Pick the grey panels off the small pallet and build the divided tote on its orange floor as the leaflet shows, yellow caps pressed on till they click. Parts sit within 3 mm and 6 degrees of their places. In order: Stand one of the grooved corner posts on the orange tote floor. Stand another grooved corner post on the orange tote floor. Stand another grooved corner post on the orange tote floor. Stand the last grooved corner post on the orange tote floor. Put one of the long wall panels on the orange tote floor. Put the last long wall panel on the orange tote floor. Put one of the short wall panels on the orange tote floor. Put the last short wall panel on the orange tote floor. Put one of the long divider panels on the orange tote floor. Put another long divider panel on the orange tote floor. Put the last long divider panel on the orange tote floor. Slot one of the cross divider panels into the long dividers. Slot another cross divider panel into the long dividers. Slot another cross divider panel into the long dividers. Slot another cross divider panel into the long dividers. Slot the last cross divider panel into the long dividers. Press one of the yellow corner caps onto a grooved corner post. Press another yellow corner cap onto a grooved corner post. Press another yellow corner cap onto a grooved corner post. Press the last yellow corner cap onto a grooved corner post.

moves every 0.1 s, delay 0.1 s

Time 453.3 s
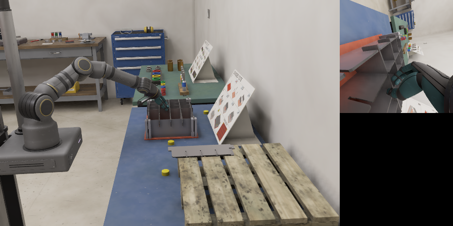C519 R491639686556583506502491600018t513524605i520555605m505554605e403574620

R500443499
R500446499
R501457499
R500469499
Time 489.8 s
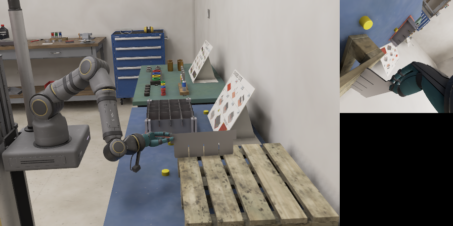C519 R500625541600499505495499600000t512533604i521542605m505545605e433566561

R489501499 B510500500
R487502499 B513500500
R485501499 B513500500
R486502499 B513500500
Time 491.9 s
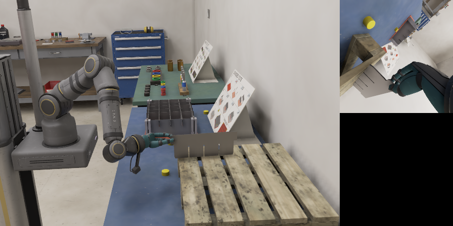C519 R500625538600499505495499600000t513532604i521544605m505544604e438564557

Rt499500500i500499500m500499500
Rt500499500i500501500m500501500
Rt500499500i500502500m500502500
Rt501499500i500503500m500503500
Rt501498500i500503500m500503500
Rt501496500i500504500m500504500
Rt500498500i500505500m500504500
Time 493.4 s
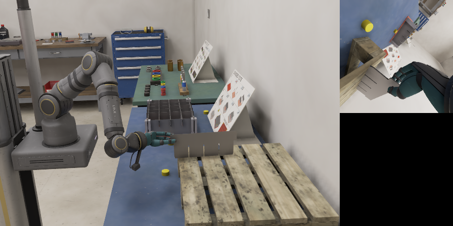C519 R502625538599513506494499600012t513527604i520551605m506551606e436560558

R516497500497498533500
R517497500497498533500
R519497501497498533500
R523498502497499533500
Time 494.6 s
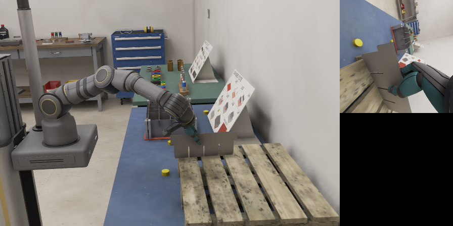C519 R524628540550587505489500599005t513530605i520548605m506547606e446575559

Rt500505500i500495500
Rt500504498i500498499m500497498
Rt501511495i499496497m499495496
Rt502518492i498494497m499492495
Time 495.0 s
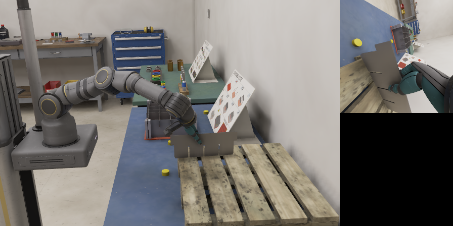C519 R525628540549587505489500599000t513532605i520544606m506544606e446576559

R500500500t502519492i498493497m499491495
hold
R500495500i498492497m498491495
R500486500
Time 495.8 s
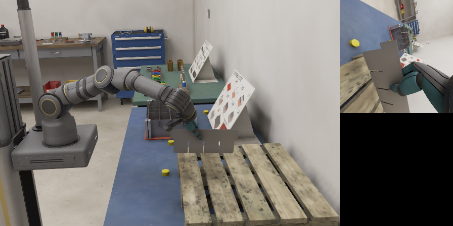C519 R525623540549587505489500599000t513534604i520545605m505544605e445575559

hold
R500497500
hold
hold
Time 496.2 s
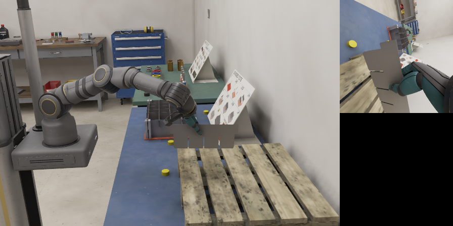C519 R525619540549587505489500599000t513534604i520545605m505544605e445574558

hold
hold
R498492506
R495484514501500499500
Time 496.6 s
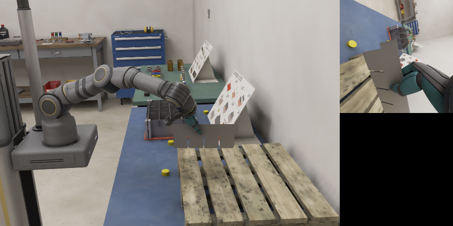C519 R525619540549587505489500599000t513534604i520545605m505544605e445574558

R491480533
R485481550
R481487566
R478491575501499500500
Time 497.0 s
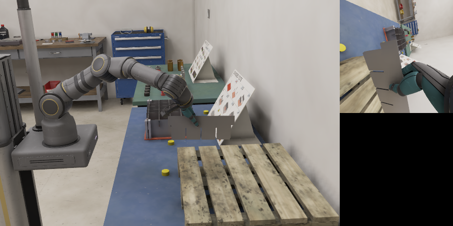C519 R522614551551586506490500599000t513534604i520545605m505544605e442566566

R477495578t501516493i498492496
R476497580501499500500
R476500579501499500500
R476501579
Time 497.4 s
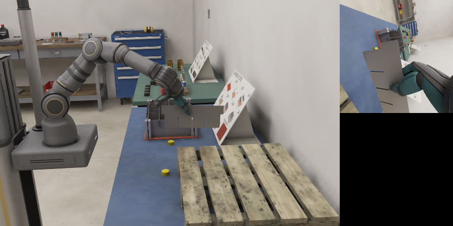C519 R514612580551586507489499599000t513534604i520545605m505544605e429550584

R477502579501499500500
R477503579
R477504580
R477505579501499500500
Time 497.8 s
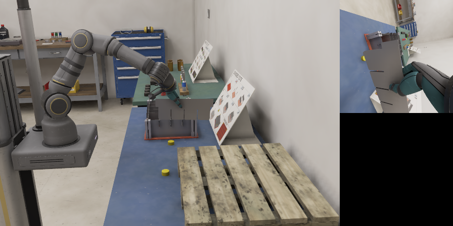C519 R508613602551586508488498599000t513534604i520545605m505544605e420544589

R477506579
R477508579
R477509579501499499500e486500517
R477512577
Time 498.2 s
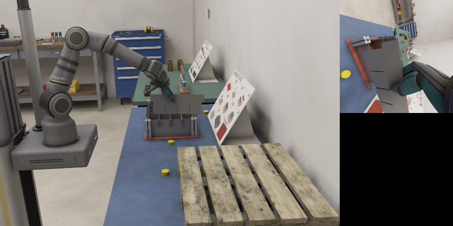C519 R501616628551586508488498599000t513534604i520545605m505544605e412542593

R479514573
R481518565501499499500
R485519550
R490518534
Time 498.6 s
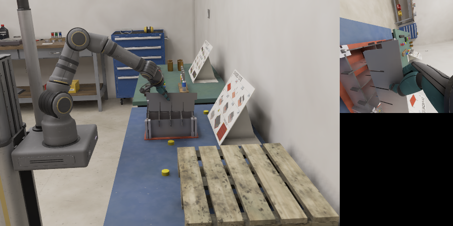C519 R494621652552585509487497599000t513534604i520545605m505544605e410543600

R495512517
R498507507
hold
hold
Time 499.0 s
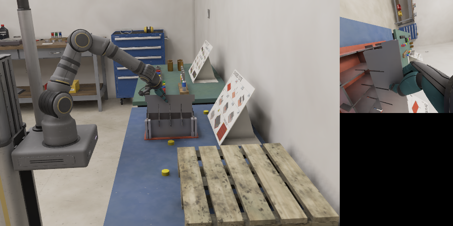C519 R492625658552585510487497599000t513534604i520545605m505544605e411545603

R500499499
hold
hold
hold
R500498498
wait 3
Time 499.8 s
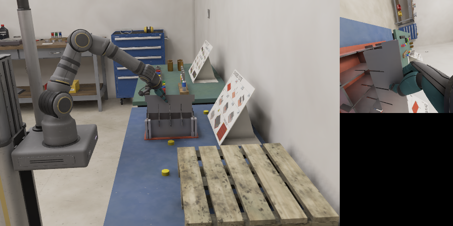C519 R492625658552585510487497599000t513534604i520545605m505544605e411545603

hold
R500503499501500499500
R500508499502499498500
R500511499502499498500
R501511498t500516493m499490494
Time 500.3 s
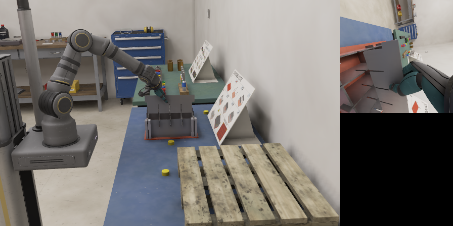C519 R492626658553584511486496599000t513534604i520545605m505544605e411545603

R500511498501500499500
R500513499
R500516499
R500520499
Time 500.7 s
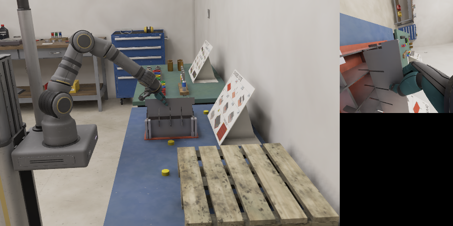C519 R492630658554583512486495599000t513534604i520545605m506544605e413547605

R500521499
R500520499
R500514499
hold
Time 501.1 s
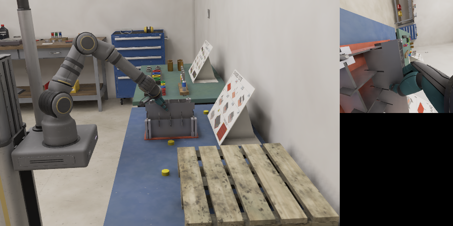C519 R492637658554583512486495599000t513534604i520545605m506544605e415549606

hold
hold
hold
R500502499
R500504499500500499500
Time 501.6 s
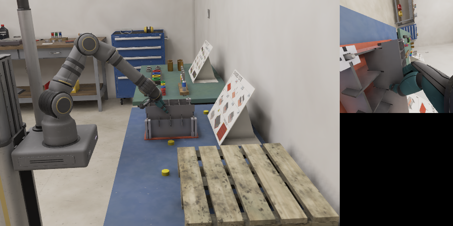C519 R492639658554583512486495599000t513534604i520545605m506544605e416549607

R500507499
R500507499
R500508499
R500507499
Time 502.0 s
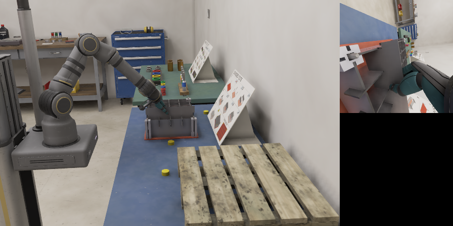C519 R492641658555583512486495599000t513534604i520545605m506544605e417550608

R500507499
R500505499
R500505499
R500505499
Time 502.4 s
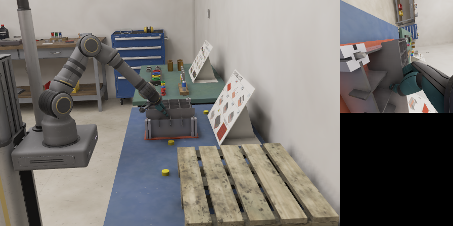C519 R492643658555583512486495599000t513534604i520545605m506544605e418551608

hold
hold
hold
hold
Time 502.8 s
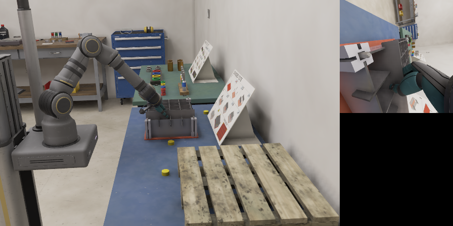C519 R492645658555583512486495599000t513534604i520545605m506544605e418552609

R500505499
R500511499
R500515499
R500516499e505510509
R500513499i498493497
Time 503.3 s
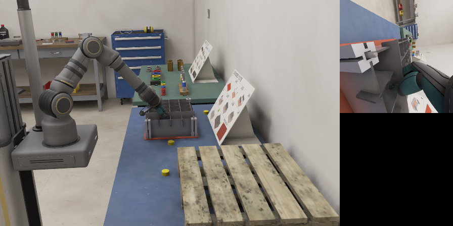C519 R492648658555583512486495599000t513534604i520545605m506544605e420554611

R500509499t500512495i499495498m499492496
R500505499t500504499i500498500m500497499
Rt500499500i500501500m500501500
Rt500499500i500501500m500501500
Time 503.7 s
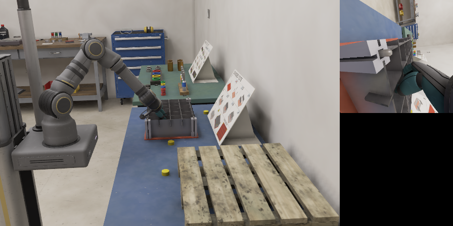C519 R492651658555583512486495599000t513534604i520545605m506544606e420556612

R500501499500500500500t500498499i500502499m500502499
Rt500498500i500503500m500502500
Rt500494500i500506500m500507499
Rt500493501i500509501m500508500
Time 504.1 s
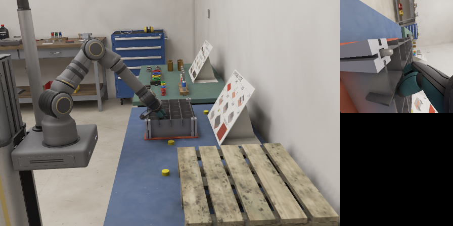C519 R492651658554583512486495599003t513531604i520547605m506547605e421556612

Ri500510500
Ri501508500
Ri501506500
Rt500499500
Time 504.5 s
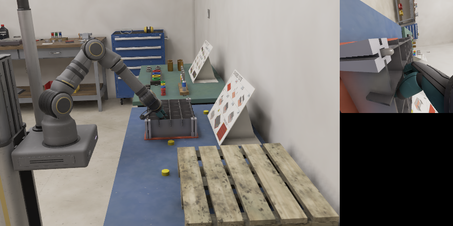C519 R492651658554583512486495599018t513525605i520556605m506554605e421556612

hold
Ri501500500
Ri500499500
hold
Ri500498500
hold
Ri500498501
R499495499
R499486499
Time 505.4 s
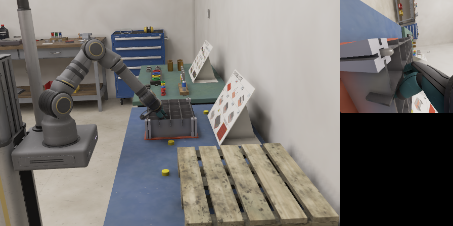C519 R492651658554583512486495599019t513524605i520556606m506555605e421556612

R500473499501503500500t500494500i501505500m500506500
R502461498503509500500t500488500i501512499m500511500
R505458493505518501500t500487500i500512499m500513500
R509462487508529503500
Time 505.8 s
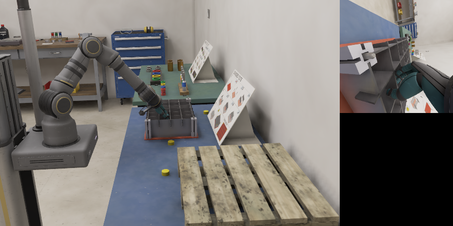C519 R492645658555583511489494599028t513519605i520560606m506560605e418552609

R514468477511538504500
R519473465513543505500
R521476453513545505500
R523479443513546505500
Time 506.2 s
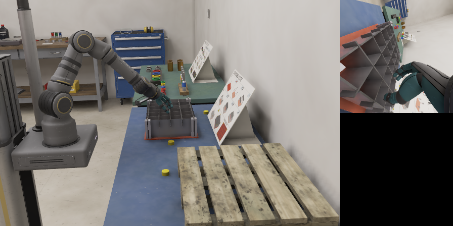C519 R497632650553585498532482593045t513511605i520568605m506569605e410545604

R522481436513545504500
R521484430513545504500
R517487426512543504500
R513490423512542504500
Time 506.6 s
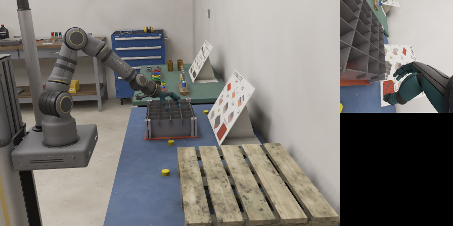C519 R503627632546588488569474567045t513510605i520568605m506569605e406543603

R509493422511542504500
R505497421511541504500
R500500422511541503500
R495503421511541503500
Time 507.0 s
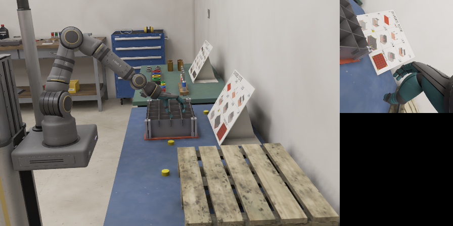C519 R505625607533593481593472525045t513510605i520568605m506569605e402543606

R491507422511542503500
R487511423511543504500
R483516426511543504500
R479520429512544505500e522520517
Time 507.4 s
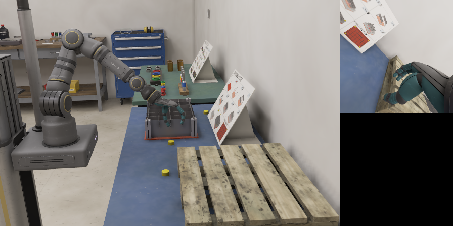C519 R502628583520596482594476477045t513510605i520568605m506569605e403547611

R477525436512545504500e527523515
R478529444512546505500
R481531456511543505500
R486530468510539504500
